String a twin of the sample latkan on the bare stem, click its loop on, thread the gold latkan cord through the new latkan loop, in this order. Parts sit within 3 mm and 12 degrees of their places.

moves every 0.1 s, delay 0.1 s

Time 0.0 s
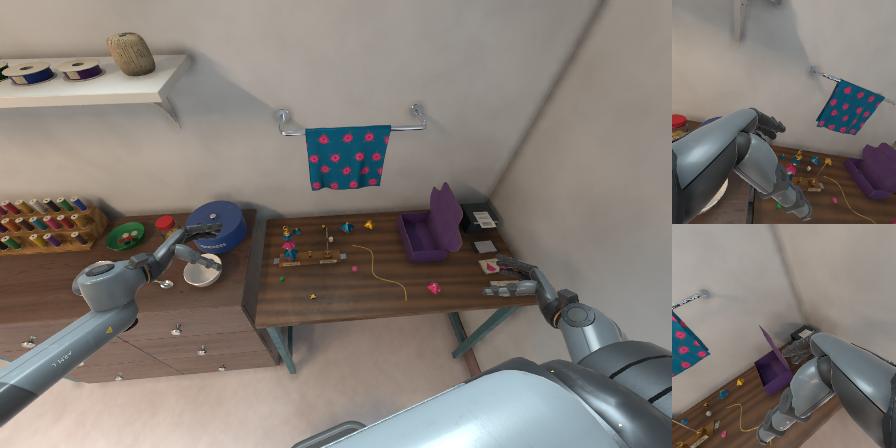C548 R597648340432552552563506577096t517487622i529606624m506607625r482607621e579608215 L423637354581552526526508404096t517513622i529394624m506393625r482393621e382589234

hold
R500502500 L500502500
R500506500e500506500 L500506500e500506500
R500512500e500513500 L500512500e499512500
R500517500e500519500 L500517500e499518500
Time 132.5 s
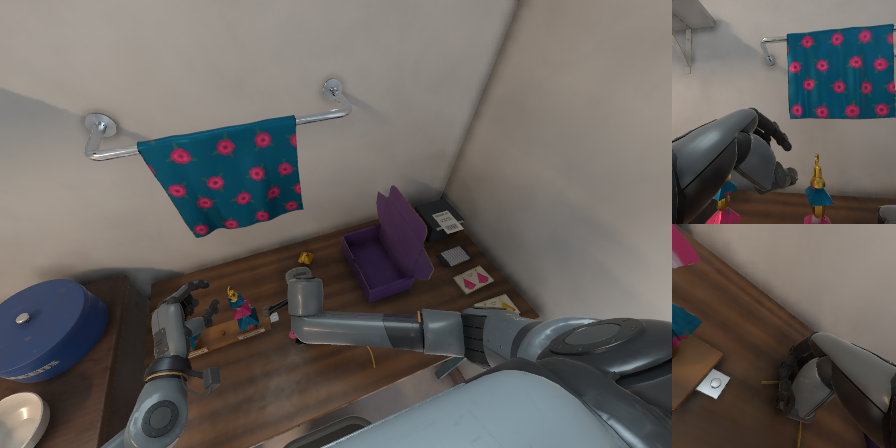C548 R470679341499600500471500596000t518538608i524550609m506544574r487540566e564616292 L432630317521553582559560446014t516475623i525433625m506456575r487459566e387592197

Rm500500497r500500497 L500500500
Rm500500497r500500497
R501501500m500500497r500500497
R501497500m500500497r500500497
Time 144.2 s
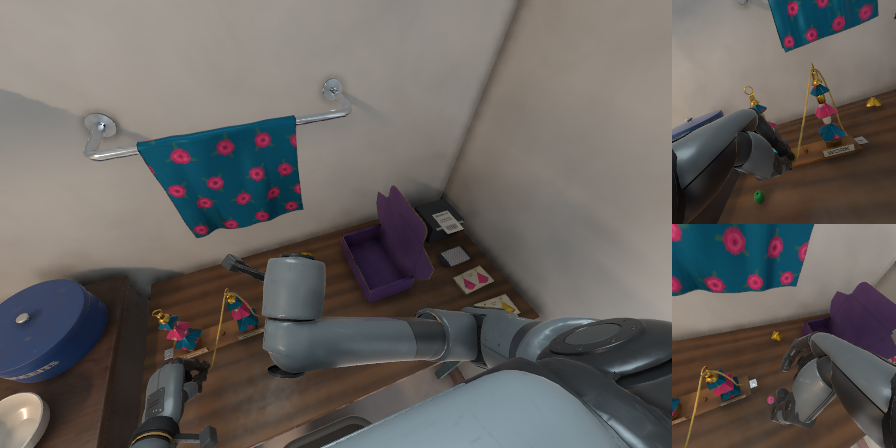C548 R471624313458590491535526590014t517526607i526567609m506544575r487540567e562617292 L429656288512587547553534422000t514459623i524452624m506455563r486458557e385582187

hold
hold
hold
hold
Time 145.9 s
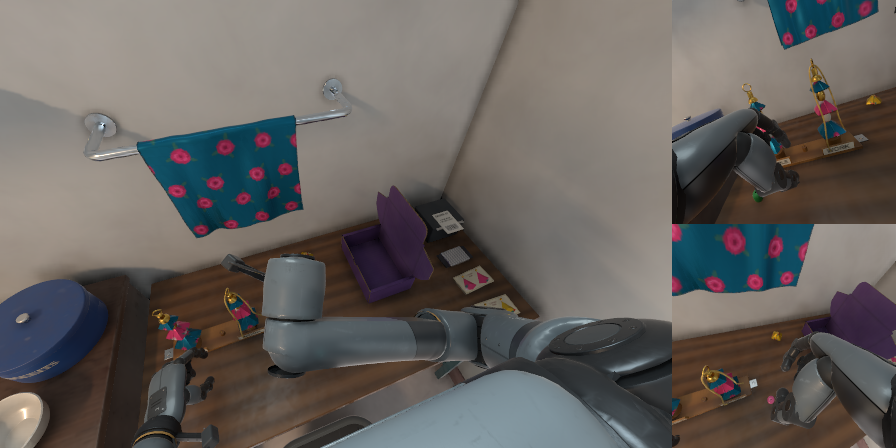C548 R471624313458590491535526590014t517526607i526567609m506544575r487540567e563617292 L429657289512588547553534422021t517479624i526428625m506456575r487460567e386583187

L500499500
L499496498
L498492495
L497489492
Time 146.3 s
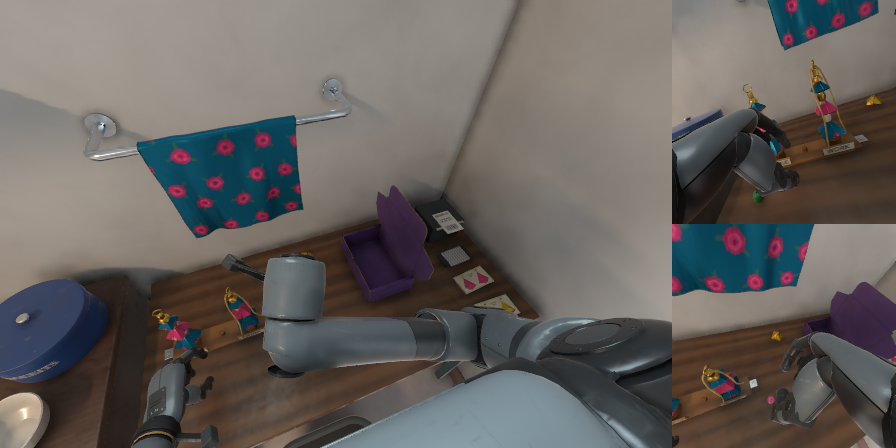C548 R471624313458590490535526590014t517526607i526567609m506544575r487540567e563617292 L429657288512588547553534422020t517479624i526428625m506456575r487460567e386582187

L497488492e493482499
L496484491
L495479489
L495475487
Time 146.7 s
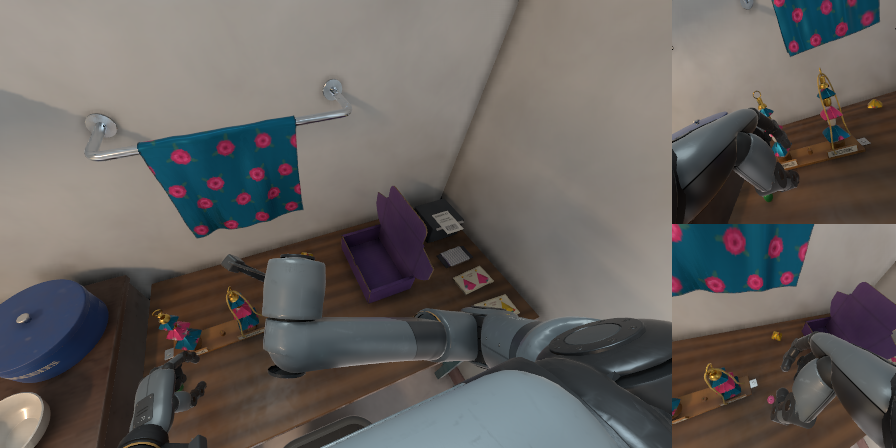C548 R471624313458590490535526590014t517526607i526567609m506544575r487540567e563617292 L428651285512588547553534422020t517479624i526428625m506456575r487460567e383574186

L495473486
L495474488
L496479490
L497486493
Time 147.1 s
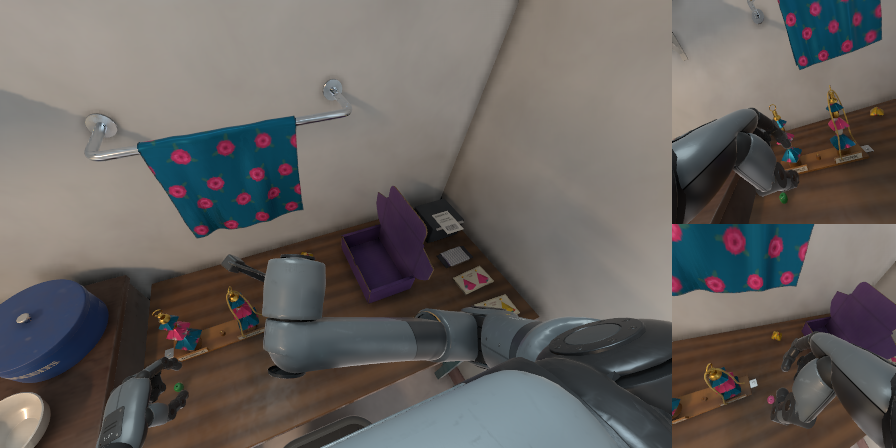C548 R471624313458590491535526590014t517526607i526567609m506544575r487540567e563617292 L425640279512588547553534422020t517479624i526428625m506456575r487460567e379557187

L499494497
hold
hold
hold
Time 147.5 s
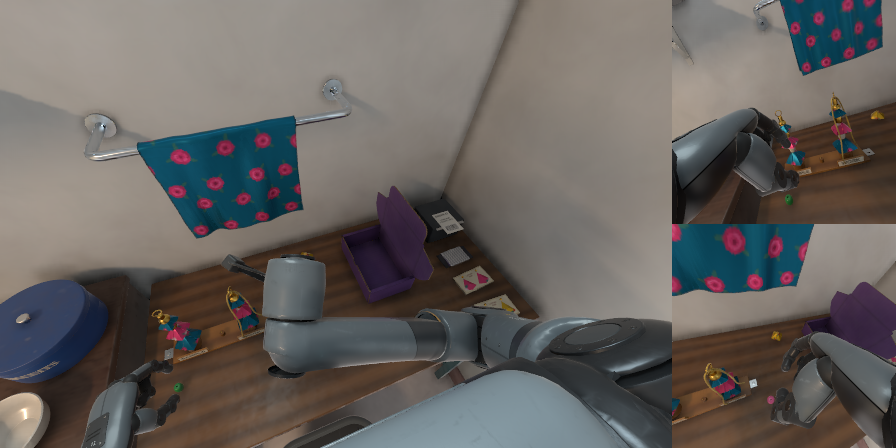C548 R471624313458590490535526590014t517526607i526567609m506544575r487540567e563616292 L425636277512588547553534422020t517479624i526428625m506456575r487460567e378551189

hold
hold
hold
hold
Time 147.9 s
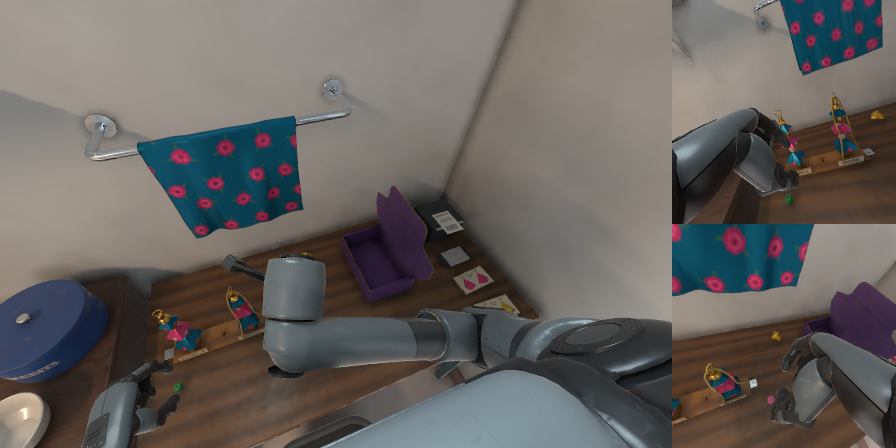C548 R471624313458590491535526590014t517526607i526567609m506544575r487540567e563617292 L425636277512588547553534422020t517479624i526428625m506456575r487460567e378551189

hold
hold
hold
hold
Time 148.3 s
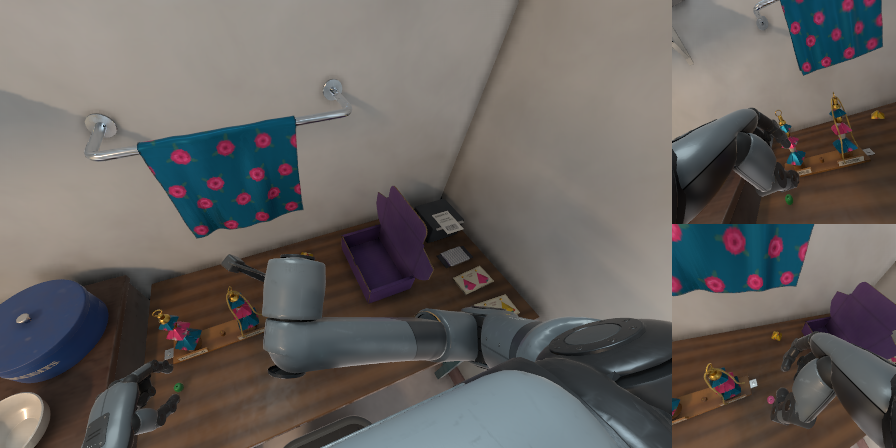C548 R471624313458590491535526590014t517526607i526567609m506544575r487540567e563617292 L425636277512588547553534422020t517479624i526428625m506456575r487460567e378551189

done
